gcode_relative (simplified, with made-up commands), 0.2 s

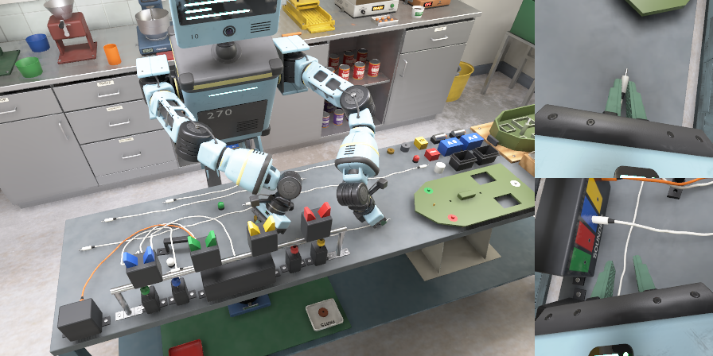R 610 -58 49, 21 -58 -78, -94 -34 0, 30. L 628 359 17, -1 61 -79, 100 3 1, 9. Base. Camera 1267 -195 952, -70 19 -69, 29 96 -3

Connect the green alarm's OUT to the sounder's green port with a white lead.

T2 G91 G1 X-9.5 Y16.3 Z20.6 A0.0 B0.0 C0.0 S0.2
